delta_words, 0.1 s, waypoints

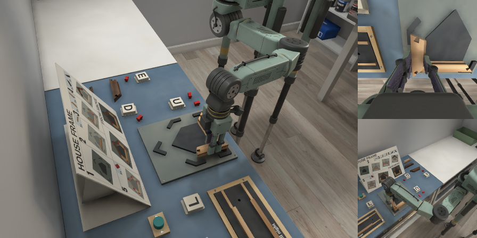R 131 687 556, 0 100 0, -40 0 92, 27. Base. Camera 755, 3 72 70, 100 -4 0

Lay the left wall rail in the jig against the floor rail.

R left 2 down 6 tipaway 0 close 27 B499500500
